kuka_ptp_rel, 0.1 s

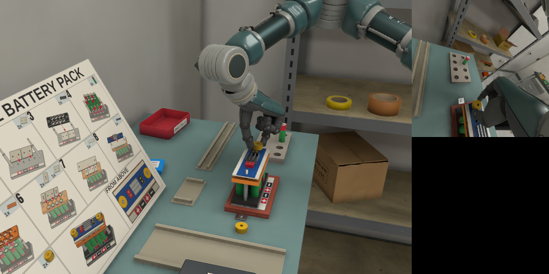R joints 112 30 -116 99 114 -111 -170, 454 -148 105, -1 0 -100, -61 -80 1, 10, tips 16 29 124, 15 63 126, 7 45 62, -10 43 56, -22 42 51. Torso joints 627. Base. Camera 289 666 517, 30 -85 -44, -94 -33 0

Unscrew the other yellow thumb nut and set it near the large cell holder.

PTP_REL {A1 -0.15, A2 0.21, A3 0.22, A4 -1.68, A5 2.47, A6 -0.28, A7 3.36}
GRIP(11.8)
SET_thumb({thumb_x 0.0, thumb_y -1.7, thumb_z 0.1})
SET_index({index_x -0.3, index_y 1.4, index_z 0.3})
